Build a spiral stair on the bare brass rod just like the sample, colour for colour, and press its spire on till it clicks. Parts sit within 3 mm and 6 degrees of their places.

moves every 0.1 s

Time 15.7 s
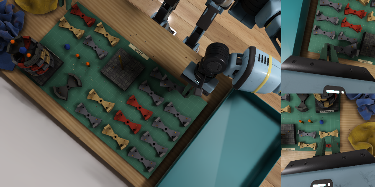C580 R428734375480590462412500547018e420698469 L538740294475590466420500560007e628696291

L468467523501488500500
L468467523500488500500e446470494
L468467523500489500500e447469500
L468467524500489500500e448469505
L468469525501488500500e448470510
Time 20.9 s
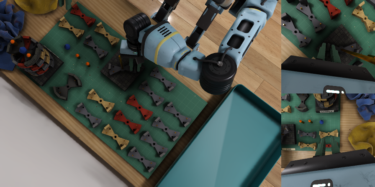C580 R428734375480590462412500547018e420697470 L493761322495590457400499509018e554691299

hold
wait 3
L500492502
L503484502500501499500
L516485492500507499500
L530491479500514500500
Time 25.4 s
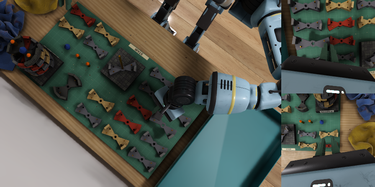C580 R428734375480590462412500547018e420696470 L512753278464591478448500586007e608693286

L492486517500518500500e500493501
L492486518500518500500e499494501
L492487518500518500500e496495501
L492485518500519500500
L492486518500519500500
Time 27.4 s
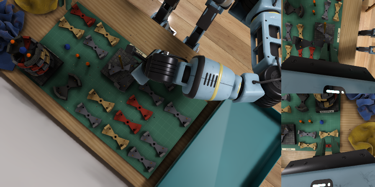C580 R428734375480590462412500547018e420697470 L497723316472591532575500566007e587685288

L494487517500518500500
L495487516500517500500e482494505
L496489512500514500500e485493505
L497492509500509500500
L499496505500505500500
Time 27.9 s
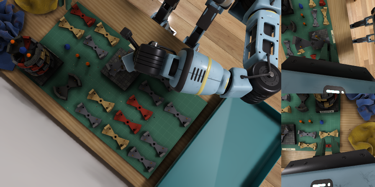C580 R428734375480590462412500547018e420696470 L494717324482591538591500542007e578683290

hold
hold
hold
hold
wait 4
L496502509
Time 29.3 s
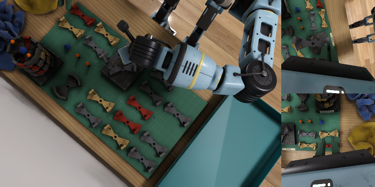C580 R428734375480590462412500547018e420696470 L492720329483591538592500540007e575684291

L500507500
L500502500
hold
hold
L500521500
L500542500
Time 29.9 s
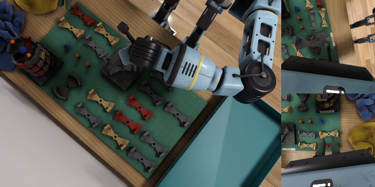C580 R428734375480590462412500547018e420696470 L492725329483591538592500540007e575686290

L500551499e504522494
L500549499e501519496
L500548500
L501547500
L500534499
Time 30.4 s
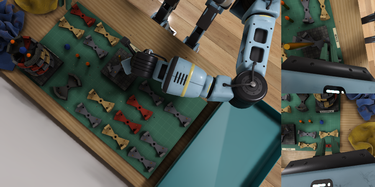C580 R428734375480590462412500547018e420697470 L492752329483591538592500540007e576699288

L500521500
L500513500
L500510500
L500506499
hold
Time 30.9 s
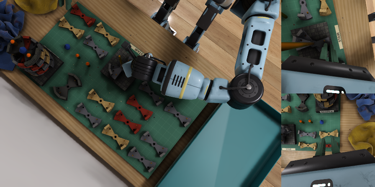C580 R428734375480590462412500547018e420696470 L492758329483591538592500540007e575702288

hold
hold
L500500500500500500500
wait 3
L500500500500500500511
hold
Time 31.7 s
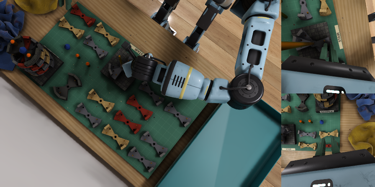C580 R428734375480590462412500547018e420696470 L492758329483591538592500540014e575703288

hold
hold
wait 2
L501492498
L501484495499499500500
L500484486499493500500
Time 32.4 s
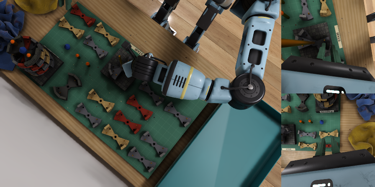C580 R428734375480590462412500547018e420696470 L492755328483591538591500541018e576701287

L498487477500487500500
L497491473501483500500
L496493472501482500500
L496495472500482500500
L496495473499482500500
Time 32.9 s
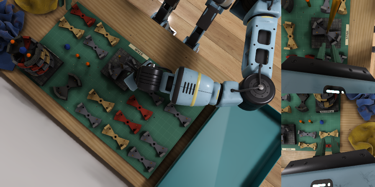C580 R428734375480590462412500547018e420696470 L491750315473591532575500566018e582698286

L497494473500481500500e510493499
L497494473500481500500e508491499
L497495472500482500500
L496495472500482501500
L496496472500482500500
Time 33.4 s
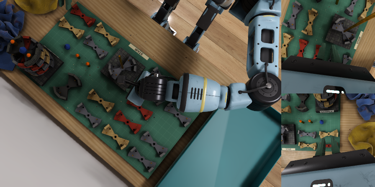C580 R428734375480590462412500547018e420697470 L489747300463591520548500588018e586695286

L497497472500482500500
L497498473500482500500
L497500472500481500500
L497502472500481500500
L498503472499482500500
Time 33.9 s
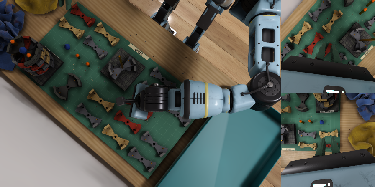C580 R428734375480590462412500547018e420697470 L487747284459591507515500599018e586694286

L498504473499482501500
L498505473500482501500e498496501
L498507473500482500500
L497506473500482500500
L498508473500482500500
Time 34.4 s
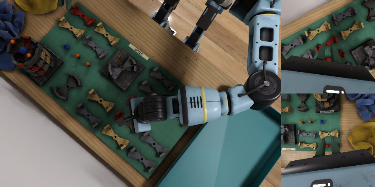C580 R428734375480590462412500547018e420696470 L486750271459591493484500599018e584693287

L499507472500482500500
L499507473500482500500
L498507473499481500500
L498507473499481500500
L499506475500483500500
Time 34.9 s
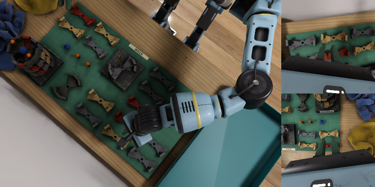C580 R428734375480590462412500547018e420696470 L485754255464591478448500585018e578694288

L500505480500487501500
L500504486499491500500
L499502493499495500500
L499500498
hold
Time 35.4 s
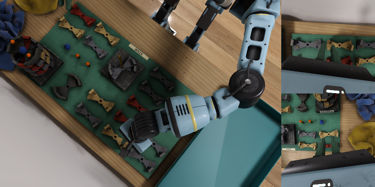C580 R428734375480590462412500547018e420696470 L484756248468591472436501577018e574696288

hold
hold
L498505499
L496512498
L494517497
L494518497
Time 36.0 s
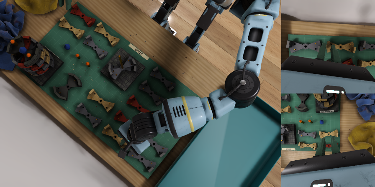C580 R428734375480590462412500547018e420696470 L483761247468591473436500577018e572698289

L494515497
L496512497
L498507498
hold
hold
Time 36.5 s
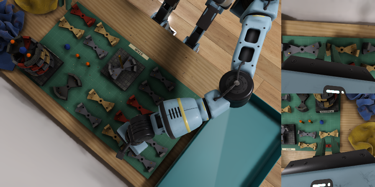C580 R428734375480590462412500547018e420696470 L481765246468590472436500577018e570702289

L500500500500500500482
hold
hold
hold
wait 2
L500490502
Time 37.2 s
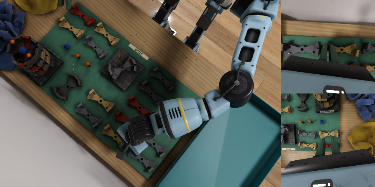C580 R428734375480590462412500547018e420696470 L481765246468590472436500577007e570702289

L501480505500502500500
L503473516500508500500
L504474528501514500500e519481496
L506478535501517500500
L507483536500518500500
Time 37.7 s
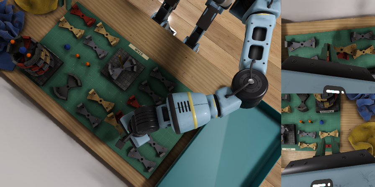C580 R428734375480590462412500547018e420696470 L483753257463590479451500587007e577694288

L506485537500519500500
L506485537501519499500
L506485538501519499500
L506484537500519500500
L506484537500519500500
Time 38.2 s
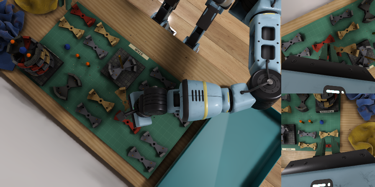C580 R428734375480590462412500547018e420696470 L487745277458591492484501599007e586690287

L505484536501519500500
L502483534501519500500
L499481532500518500500e497492502
L495479530500518500500e493491503
L492477528500519500500e489493503
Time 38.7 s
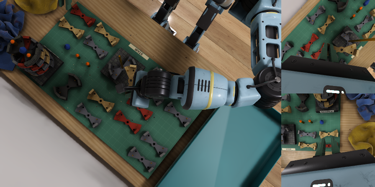C580 R428734375480590462412500547018e420697470 L487735295458591507519501598007e587687287

L489476526500519500500e485493504
L486474524500518500500
L484474523500518500500
L484474521500517500500
L487479516500514500500
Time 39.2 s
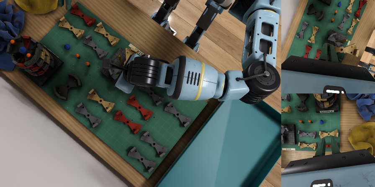C580 R428734375480590462412500547018e420696470 L480721308463591521551501586007e576683291

L491485511500510500500
L495493506
hold
L500500500
hold
hold
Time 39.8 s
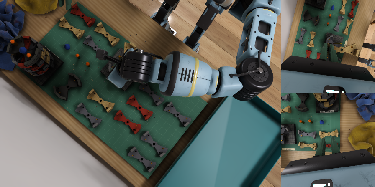C580 R428734375480590462412500547018e420696470 L477717311465591524558501581007e572682292

hold
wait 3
L492501506501500500500
L486503510502499501500
L488505509
L495505504
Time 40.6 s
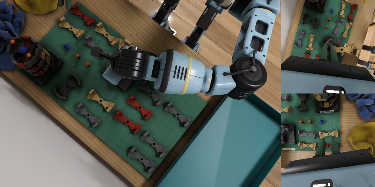C580 R428734375480590462412500547018e420696470 L473719314464590525558500582007e569683293

L499508501
L500510500
L500507500
L500503500
hold
hold
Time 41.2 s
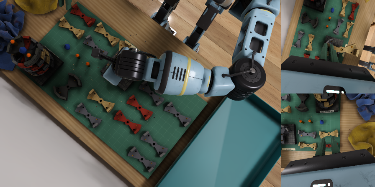C580 R428734375480590462412500547018e420696470 L473722314464590526558500582007e568684293

L500519500
L500539500e503516495
L500547500e502518495
L500545500
L501544500
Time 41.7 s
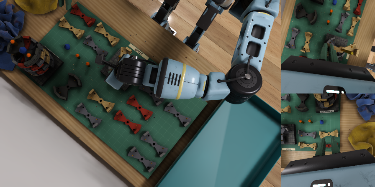C580 R428734375480590462412500547018e420697470 L473740314464590526558500582007e569692291

L501544500
L500533500
L500521500
L500513500
L501510500
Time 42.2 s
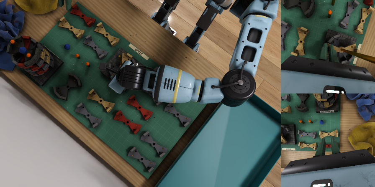C580 R428734375480590462412500547018e420697470 L473756314464590526558500582007e569700290

L500506500
hold
hold
hold
L500500500500500500500
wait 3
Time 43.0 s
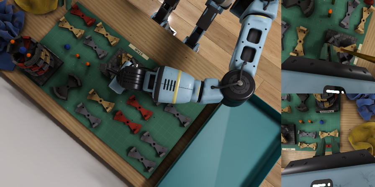C580 R428734375480590462412500547018e420697470 L473756314464590526558499582007e569701290

L500500500500500500511
hold
hold
hold
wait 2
L501492499
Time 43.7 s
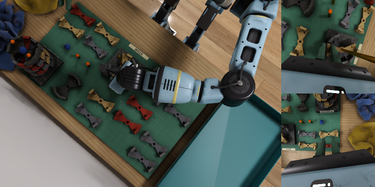C580 R428734375480590462412500547018e420697470 L473756314464590526558499582018e569701290

L502485496500499500500
L500486489500493500500
L496492483500487500500
L493498479500484500500
L491502478499482499500
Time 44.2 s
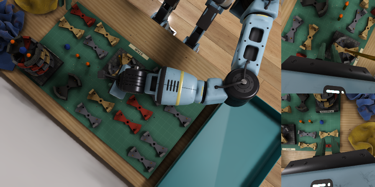C580 R428734375480590462412500547018e420697470 L472751306460590518541499591018e570697290

L491503478499482499500
L490502478500482500500
L491502478500482500500
L492502478500482500500
L491502479500482500500
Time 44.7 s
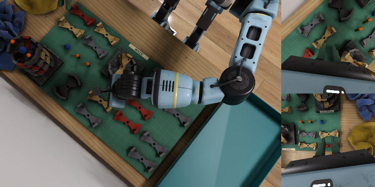C580 R428734375480590462412500547018e420697470 L466753294457590504507499600018e567696291

L492502479500482500500
L492502478499482500500e490493504
L492502478499482500500
L491502478500482500500
L492503478500482500500
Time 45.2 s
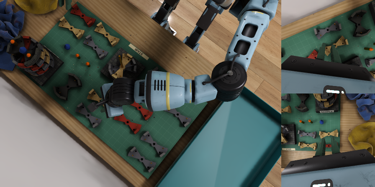C580 R428734375480590462412500547018e420697470 L462754284458590490477499597018e561694294

L492503478500482500500
L492502479500482500500
L493502479500482500500
L494502480499483500500
L495502484499486500500
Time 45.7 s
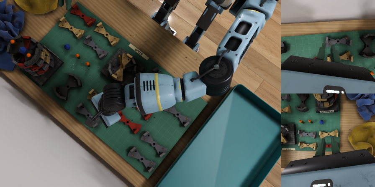C580 R428734375480590462412500547018e420697470 L458755271465591476444500583018e553695298

L496501489500491500500
L498500494500495500500
hold
hold
hold
hold
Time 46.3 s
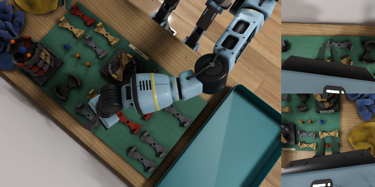C580 R428734375480590462412500547018e420697470 L457756269467591474438500579018e550696300

L498506499
L496512498
L495517497500499499500
L494518497
L495516497
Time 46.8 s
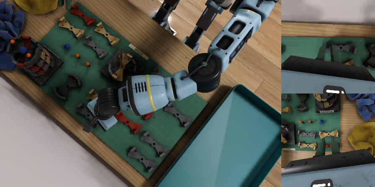C580 R428734375480590462412500547018e420697470 L455763268468591474438500578018e547701302

L496512497
L498507498
hold
hold
L500499500500500500482
hold
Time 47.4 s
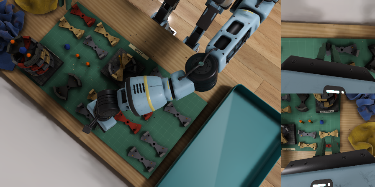C580 R428734375480590462412500547018e420697470 L454765267467591474438500578011e545703303

L500500500
hold
hold
hold
L501490501
L502478503500502500500
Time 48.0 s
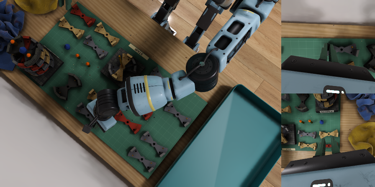C580 R428734375480590462412500547018e420697470 L454762268467591474438500578007e546702303

L507465510500506500500
L513459519500510500500
L517456525500513500500
L518457528501515500500e529471489
L519458529501515500500e528472492
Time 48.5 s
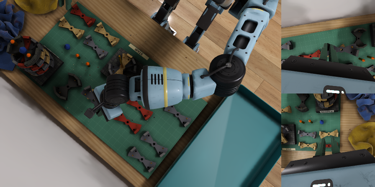C580 R428734375480590462412500547018e420697470 L462740279462590481456500590007e558688297

L519458529501515500500
L520458530501516499500
L520458530500516499500
L521460531500517500500
L523465533501517500500
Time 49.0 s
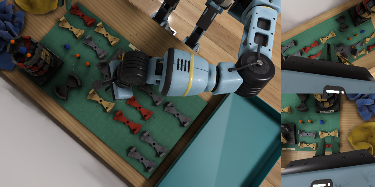C580 R428734375480590462412500547018e420697470 L473718295458590493485501599007e572677294

L526478537501518499500
L526492539500518499500
L522503532500514500500e519498496
L516508522501509500500e512500497
L508507511501505499500
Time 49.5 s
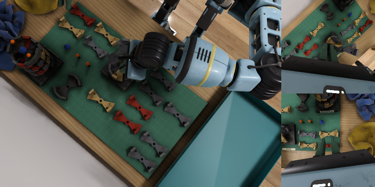C580 R428734375480590462412500547018e420697470 L484717311458591503509501600007e582675292

L502503504
hold
hold
hold
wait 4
L491501501501500501500
